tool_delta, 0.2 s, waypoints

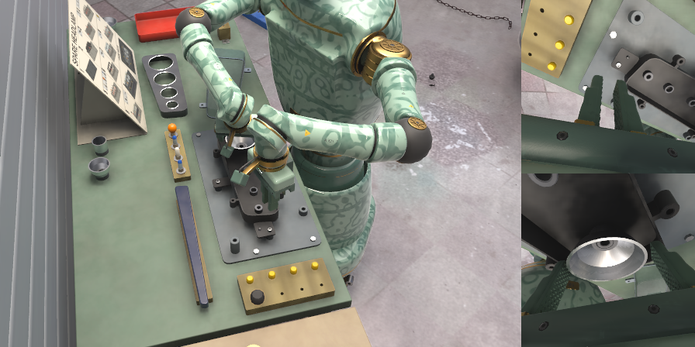R -48 1011 1106, 3 88 47, -100 0 8, 94. L 24 910 796, 0 100 1, -51 0 86, 15. Base. Camera 1083, 0 72 69, 100 0 0

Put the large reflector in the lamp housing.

R491499483500500500500 L500500500 B500500500
